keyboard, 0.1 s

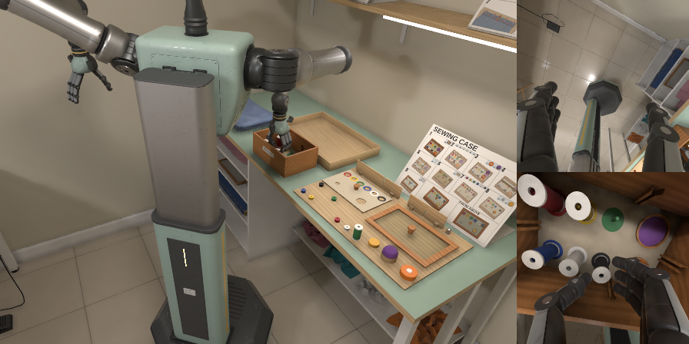R 107 839 1436, 1 100 -2, 78 -2 -62, 33, tips 0 -26 145, 23 22 146, 0 25 147, -23 22 146. L -640 548 1340, 0 100 0, 65 -1 76, 126, tips 0 76 145, 23 -74 147, 0 -74 147, -23 -74 147. Base. Camera 917, 1 56 83, 100 -2 0

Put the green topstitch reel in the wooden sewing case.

R> d4 r16 s4 z4
